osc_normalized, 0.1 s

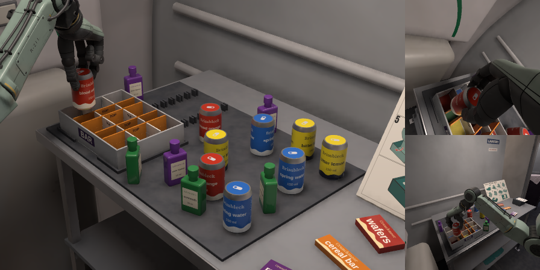R 554 44 1019, -1 -1 -100, 98 17 -1, 45, tips 19 24 148, 31 88 150, 8 88 150, -13 51 67. Camera -464 -716 1556, 80 36 -49, 40 -91 -1

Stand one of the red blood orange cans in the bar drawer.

[0.016, 0.056, -0.028, 0.000, 0.000, 0.000, 0.47, 0.000, 0.000, 0.000, 0.000, 0.000, 0.000, 0.000, 0.000, 0.000, 0.000, 0.000, 0.000]
